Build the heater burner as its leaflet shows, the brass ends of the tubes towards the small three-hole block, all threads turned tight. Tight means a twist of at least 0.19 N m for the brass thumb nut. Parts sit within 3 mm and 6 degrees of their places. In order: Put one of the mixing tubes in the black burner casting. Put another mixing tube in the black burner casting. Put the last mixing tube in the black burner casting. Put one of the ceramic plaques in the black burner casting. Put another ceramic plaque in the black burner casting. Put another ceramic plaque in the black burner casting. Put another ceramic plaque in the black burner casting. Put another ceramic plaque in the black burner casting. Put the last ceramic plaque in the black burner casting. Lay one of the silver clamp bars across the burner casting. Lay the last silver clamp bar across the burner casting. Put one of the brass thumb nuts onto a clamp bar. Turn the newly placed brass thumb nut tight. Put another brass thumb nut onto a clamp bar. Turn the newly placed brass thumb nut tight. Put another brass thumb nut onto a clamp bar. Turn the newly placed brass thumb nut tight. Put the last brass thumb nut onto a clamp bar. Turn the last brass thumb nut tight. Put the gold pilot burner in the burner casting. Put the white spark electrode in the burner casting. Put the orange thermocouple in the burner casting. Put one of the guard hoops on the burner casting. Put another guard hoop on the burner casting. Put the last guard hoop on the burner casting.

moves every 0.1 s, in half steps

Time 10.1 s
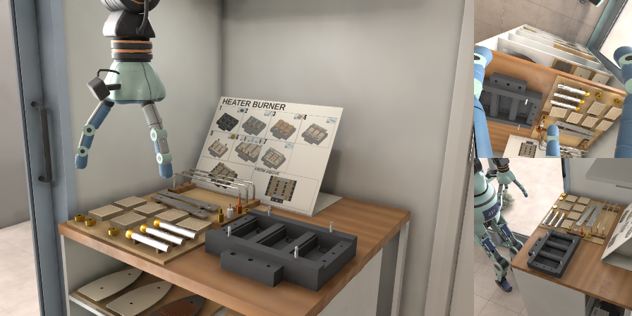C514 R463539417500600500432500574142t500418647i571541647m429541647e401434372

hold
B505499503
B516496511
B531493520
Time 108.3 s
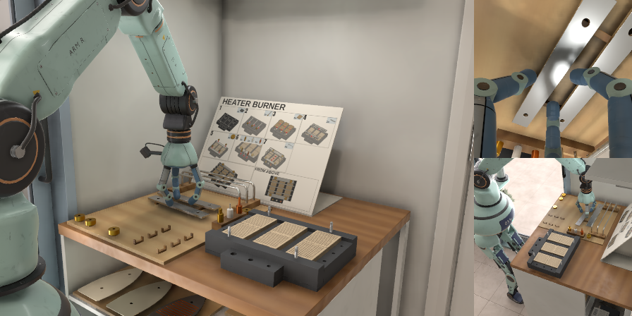C514 R466590517500600500566500575046t500470646i527515646m473515647e447471454

R500522500
hold
hold
Rt500505500i495497500m506497500
Rt500512500i490494500m511494500
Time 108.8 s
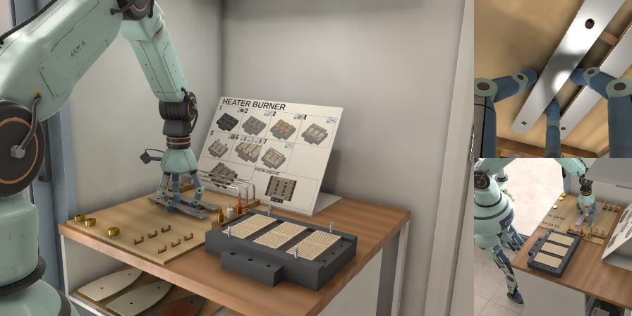C514 R466593517500600500567500575044t500470646i526515646m474515647e447472455

Ri490494500
Rt500502499i498499499m502498498
Rt500506496i495495496m505494495
Rt500511493i490490492m511490492
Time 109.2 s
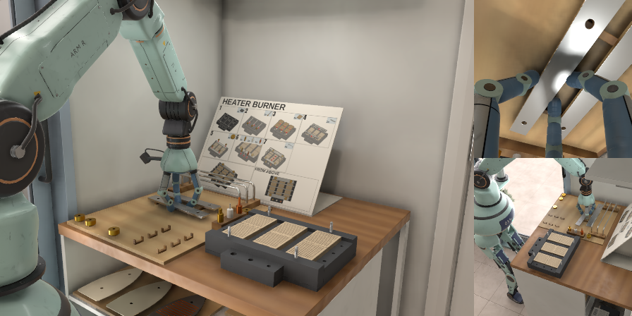C514 R466593517500600500566500575034t500473647i520514646m480514646e447472455

Rt500513494i489490493m511489493
Rt500516494i490490495m510489495
Ri494491497m506490497
Rt500515494m504490497
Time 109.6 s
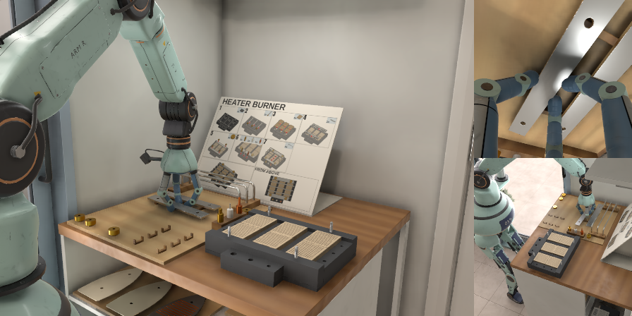C514 R466593517500600500566500575027t500473646i515511644m485512644e447472455

Ri496490497
R501494498
R505472497i497489497m504489496
R511446493
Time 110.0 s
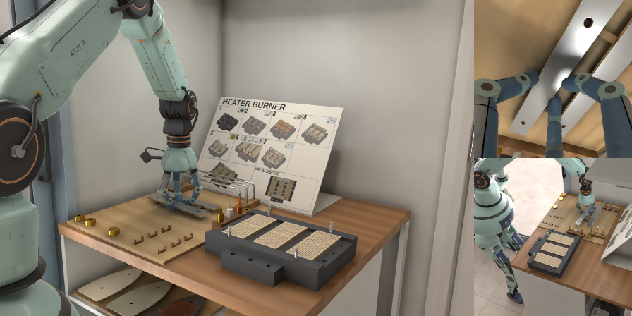C514 R467591517500600500566500575028t500473647i516511644m485511644e447471454

R531432481500498500500t500516494i497489497m503488497
R553436468
R574454459500498500500i498489497m501488497
R587474451500496500500
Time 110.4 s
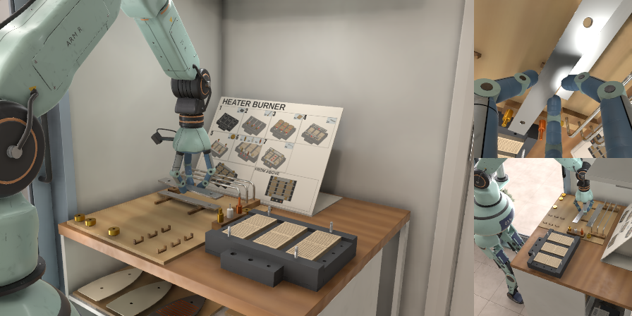C514 R477578510500600501565499576028t500472647i516510644m485510645e450463446

R593488446
R595492445500498500500
R592492445498496499500i499489497m501489497
R593494446498496499500
